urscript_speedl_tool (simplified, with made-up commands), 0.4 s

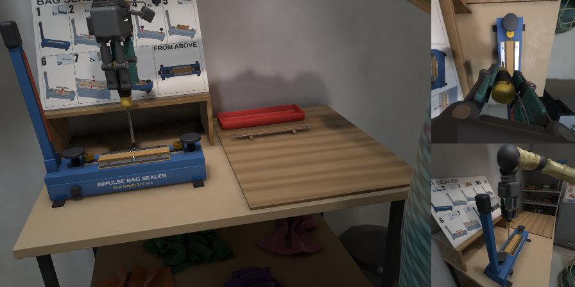R -213 198 842, 1 100 1, -16 1 -99, 31. Base. Camera 435, -3 40 92, 100 7 0

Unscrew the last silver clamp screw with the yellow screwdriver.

speedl(in_tool([0.001, 0.000, -0.018, 0.01, 0.00, 0.00]), a=5)
rq_move(255)
set_base([0.000, 0.000, 0.000])
